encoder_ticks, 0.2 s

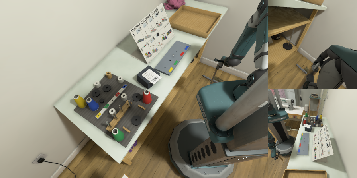R joints 21 64 118 -41 19, 510 -144 704, 12 16 -98, 81 -58 0, 5, tips 18 32 107, 18 59 108, 6 45 64. Torso joints 661. Base. Camera -231 465 1636, 55 7 -83, -5 -99 -11
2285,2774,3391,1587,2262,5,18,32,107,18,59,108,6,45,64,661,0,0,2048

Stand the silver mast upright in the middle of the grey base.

2285,2783,3385,1584,2261,0,18,35,105,19,54,106,6,44,64,684,0,0,2048
